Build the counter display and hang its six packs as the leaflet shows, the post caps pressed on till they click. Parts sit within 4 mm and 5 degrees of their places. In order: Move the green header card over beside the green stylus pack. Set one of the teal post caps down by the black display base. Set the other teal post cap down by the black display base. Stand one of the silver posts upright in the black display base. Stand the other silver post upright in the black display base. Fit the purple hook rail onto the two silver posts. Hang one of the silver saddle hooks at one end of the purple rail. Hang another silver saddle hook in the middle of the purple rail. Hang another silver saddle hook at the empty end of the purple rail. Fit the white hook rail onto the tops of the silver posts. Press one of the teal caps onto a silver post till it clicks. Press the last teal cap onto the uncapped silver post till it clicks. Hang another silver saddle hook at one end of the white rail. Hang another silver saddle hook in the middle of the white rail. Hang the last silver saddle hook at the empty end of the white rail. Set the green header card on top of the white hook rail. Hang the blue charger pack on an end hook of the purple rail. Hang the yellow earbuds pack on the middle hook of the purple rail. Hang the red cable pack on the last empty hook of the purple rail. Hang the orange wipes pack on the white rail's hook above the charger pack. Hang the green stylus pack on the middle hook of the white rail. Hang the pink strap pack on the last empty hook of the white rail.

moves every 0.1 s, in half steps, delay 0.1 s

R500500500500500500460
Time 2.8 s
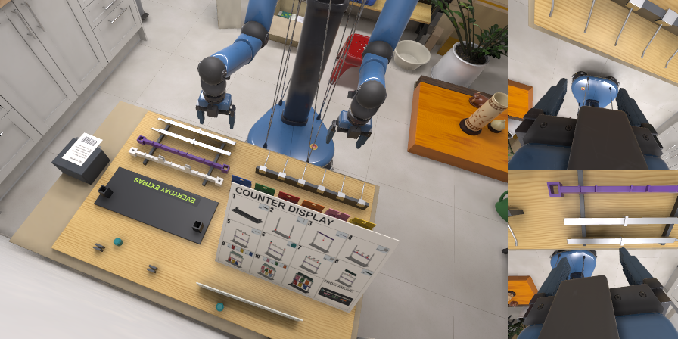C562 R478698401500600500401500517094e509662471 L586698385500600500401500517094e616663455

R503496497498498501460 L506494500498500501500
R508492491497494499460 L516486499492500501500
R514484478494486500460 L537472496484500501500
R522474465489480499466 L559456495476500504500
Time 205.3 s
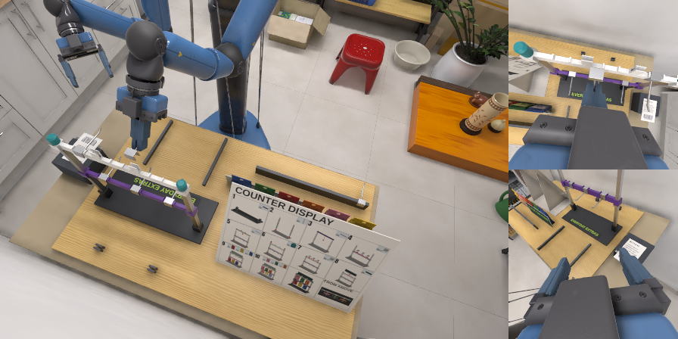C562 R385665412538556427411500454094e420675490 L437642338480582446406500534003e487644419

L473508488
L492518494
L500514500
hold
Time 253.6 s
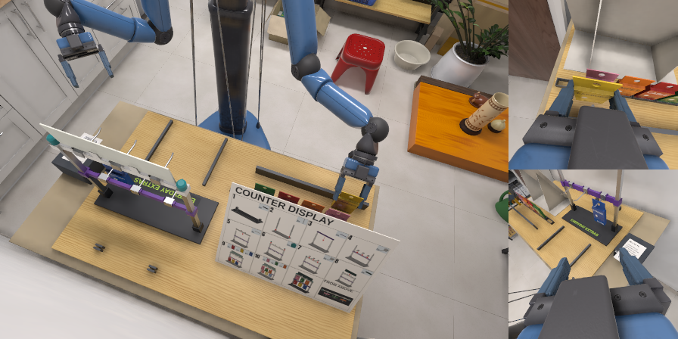C562 R385665411538556426411500454094e420675490 L578699330474562426406500534064e552666439

L403492537
L403494537
L403492533500500500500
L401492531
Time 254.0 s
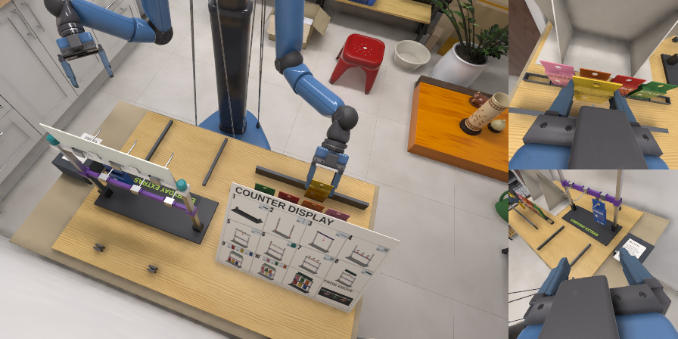C562 R385665412538556426411500454094e420675490 L557697339474561426406500533064e540672452

L401492531
L400492529
L400494528
L401494527
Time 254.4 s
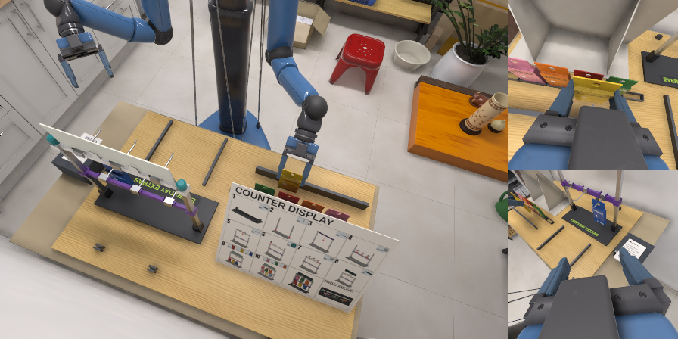C562 R385665411538556426411500454094e420675490 L535696346474562426406500533064e532675464

L409494524500500500500
L420494519
L439496512
L453498510
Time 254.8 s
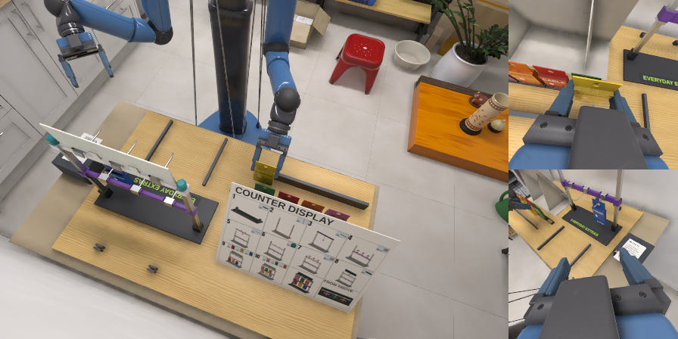C562 R385665412538556426411500454094e420675490 L516694351474562426405500533064e529675472

L444496510
L428494512
L414494514499502498500
L401494514
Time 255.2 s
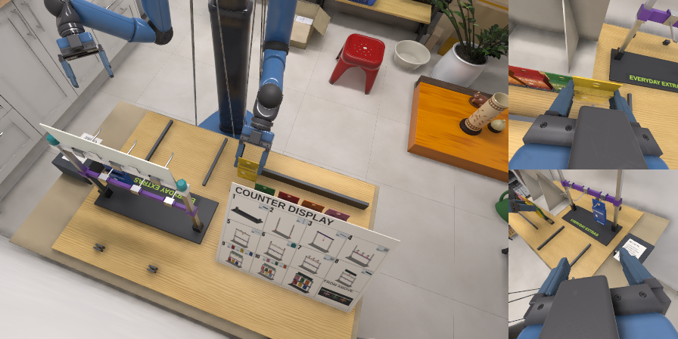C562 R385665411538556426411500454094e420675490 L502694353474562426406500533064e529675474

L396494512
L396494510
L396494505
L396496504
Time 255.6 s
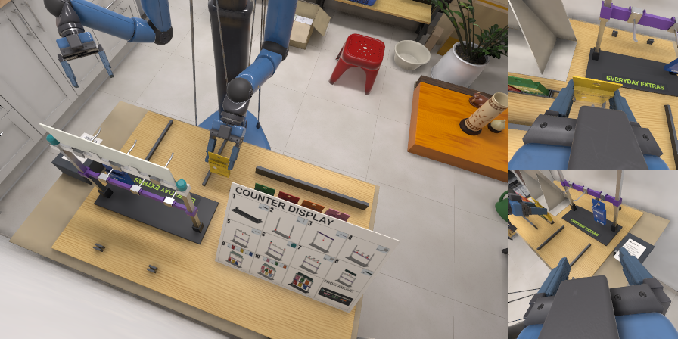C562 R385665412538556426411500454094e420675490 L479692356475562426406501533064e528675471

L396494504
L397494501
L396494499
L398494498499500503500
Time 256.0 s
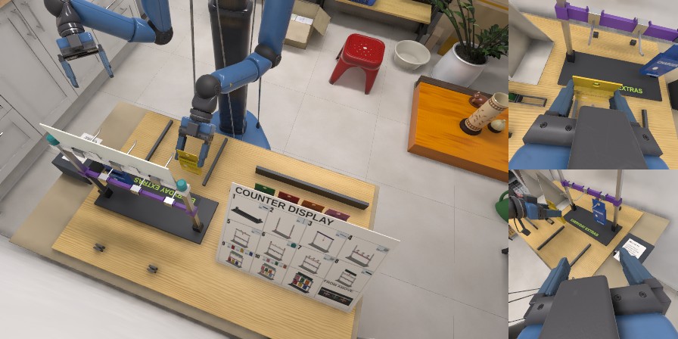C562 R385665411538556426411500454094e420675490 L456691357475562426406501533064e521674462

L413498493
L432500487
L454502477500502500500
L473504469
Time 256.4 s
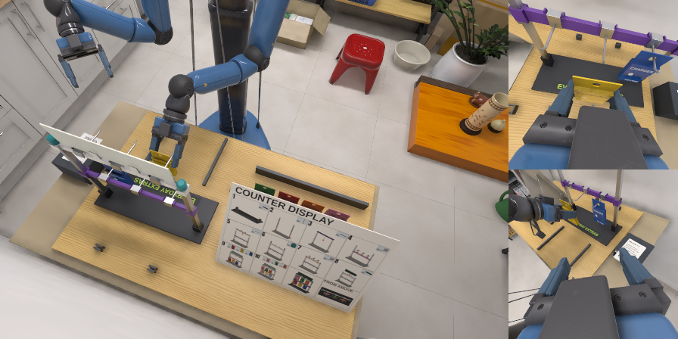C562 R385665412538556426411500454094e420675490 L438691355474561425406501533064e511672455

L485506469
L492506475
L497502486
hold
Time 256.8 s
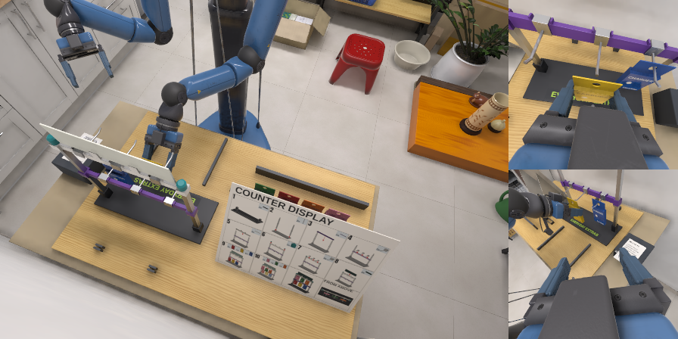C562 R385665411538556426411500454094e420675490 L435693349474561425406501533064e506669449

hold
hold
hold
L500500500
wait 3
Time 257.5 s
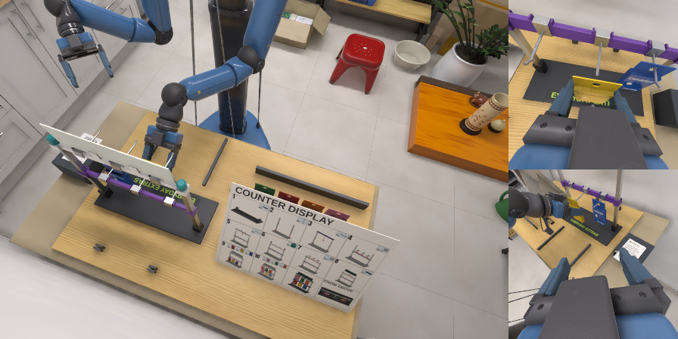C562 R385665411538556426411500454094e420675490 L435693349474561425406501534064e506669449

L499500496
L497502491500498500500
L496502487
L493502485
L494504483
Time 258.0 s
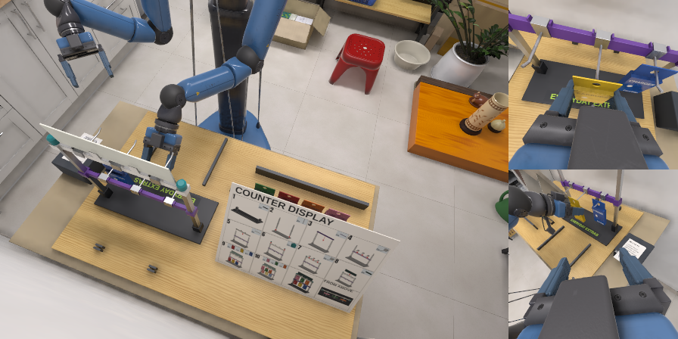C562 R385665412538556426411500454094e420675490 L434693347474561425405501533064e505668448

L494504481
L493504479
L492500477
L492498475
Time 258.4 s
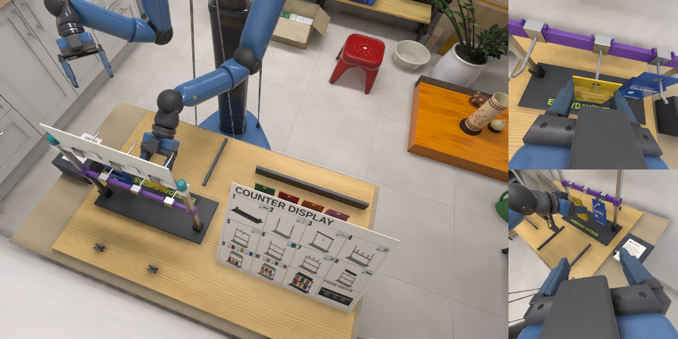C562 R385665412538556426411500454094e420675490 L433694343475561425405501533064e502667445

L494500475
L493500479
L496502487
L498502494
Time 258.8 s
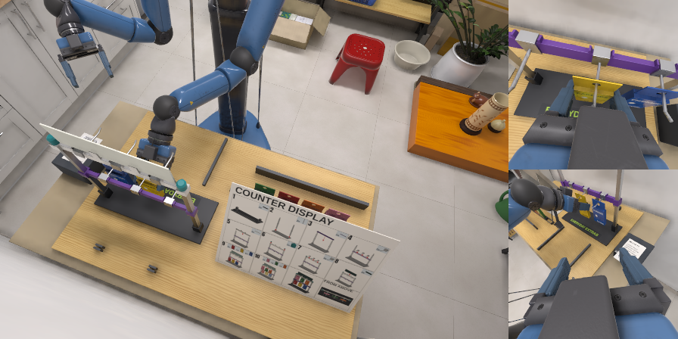C562 R385665411538556426411500454094e420675490 L431694337475561425405501533064e500664440

hold
hold
hold
hold
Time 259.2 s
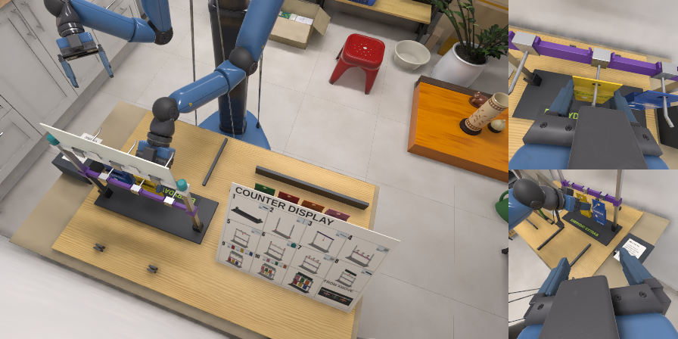C562 R385665412538556426411500454094e420675490 L431694337474561425405501533064e499664440

L500500500500500500513
hold
hold
hold
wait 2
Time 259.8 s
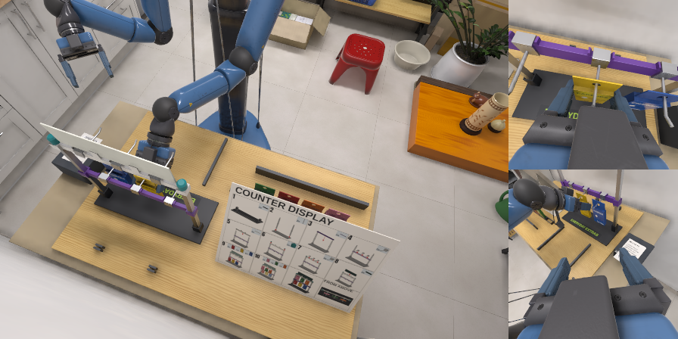C562 R385665412538556426411500454094e420675490 L431694337474561425405501533074e499664440

L501498502
L504496511
L508494525
L513490538
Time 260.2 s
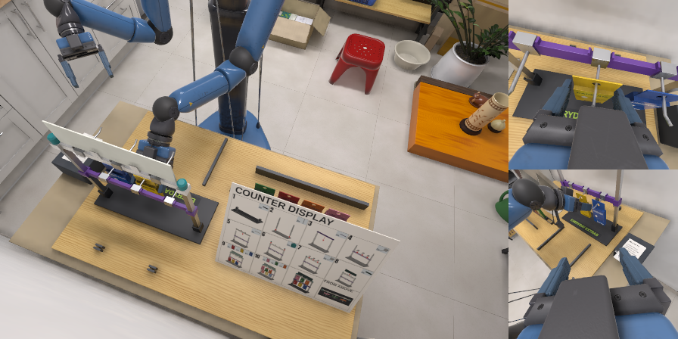C562 R385665411538556426411500454094e420675490 L431694338474561425405501533077e500664441

L519486549500500500497
L525486551500500500496
L536488545
L558496529
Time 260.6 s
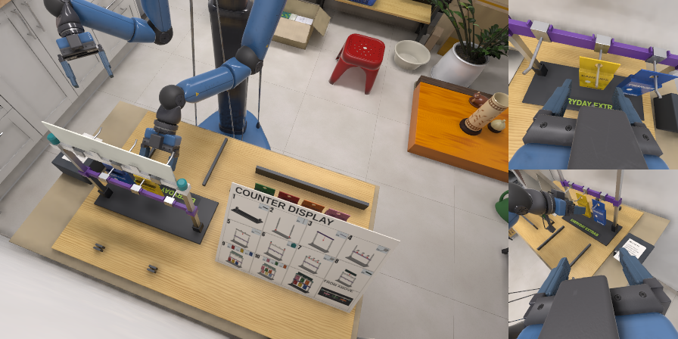C562 R385665412538556426411500454094e420675490 L435692347474561425406501533077e505669448

L578502514
L593504507500498500497
L601506504
L602506503500500500497
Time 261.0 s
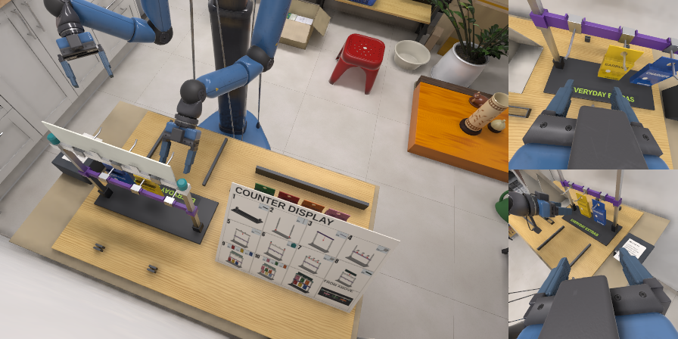C562 R385665411538556426411500454094e420675490 L451692352475561425405500533070e516673456

L601504504
L597506505
L588506504
L568504502
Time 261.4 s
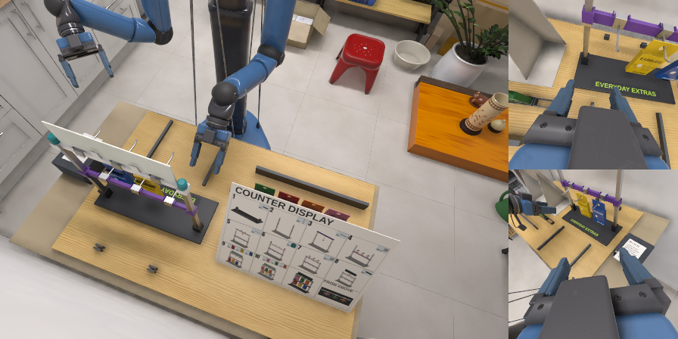C562 R385665412538556426411500454094e420675490 L474693352474561425406500533067e525675465

L551502502
L551504500
L561506500
L580506498
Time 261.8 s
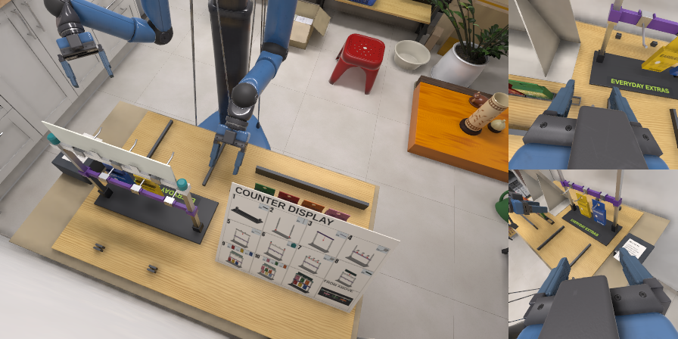C562 R385665412538556426411500454094e420675490 L487694352474561425406500533067e528675470

L594506498
L600510496
L601512491
L599512488500500500500
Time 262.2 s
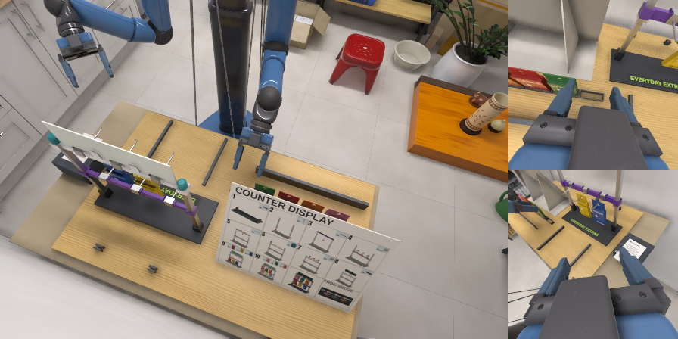C562 R385665412538556426411500454094e420675490 L507695352474561425406500533067e529675473

L601512485
L599514486
L592514486502500499500
L571518480
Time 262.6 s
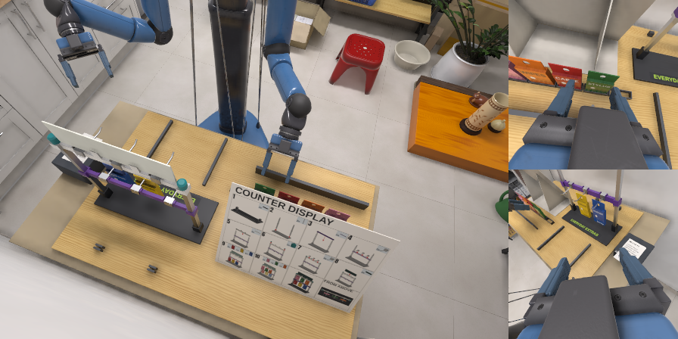C562 R385665412538556426411500454094e420675490 L529698348474561425406500533067e530675470

L546522474
L521522474
L504516480
L496508489
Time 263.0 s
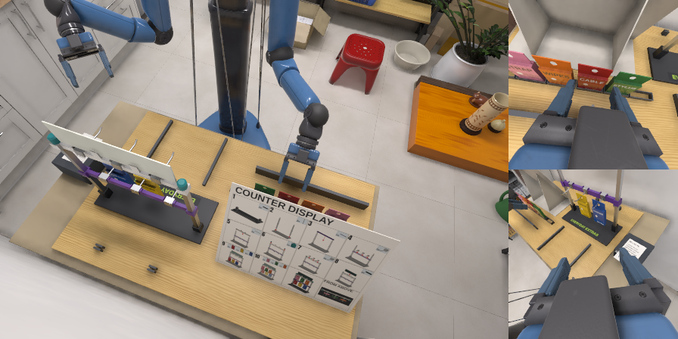C562 R385664411538556426411500454094e420675490 L540703343473562426406500534067e532675463

L497502497
hold
hold
hold
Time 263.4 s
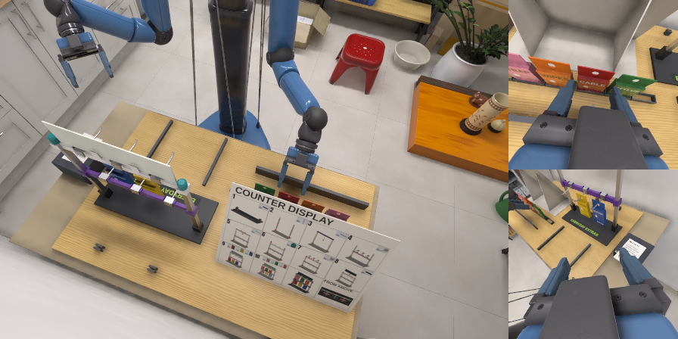C562 R385665412538556426411500454094e420675490 L539704341474562426406500533067e533675461

hold
hold
L497506492
L495512485500502500500
L496516480
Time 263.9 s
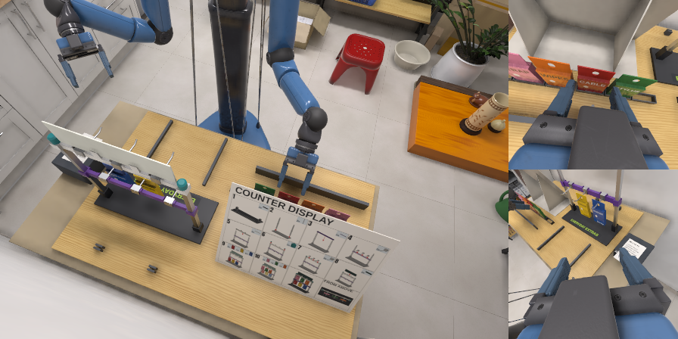C562 R385665412538556426411500454094e420675490 L539705341474562426406500533067e533675461

L494516481
L493516479
L494516481
L495512485
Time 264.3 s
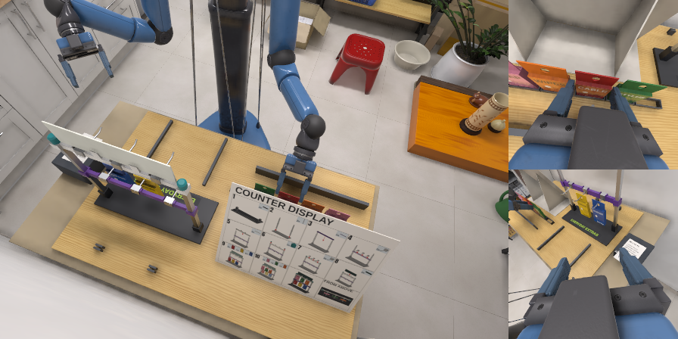C562 R385665411538556426411500454094e420675490 L538708336473562426406500534067e533674457

L496508489
L498504494
L499500498
hold
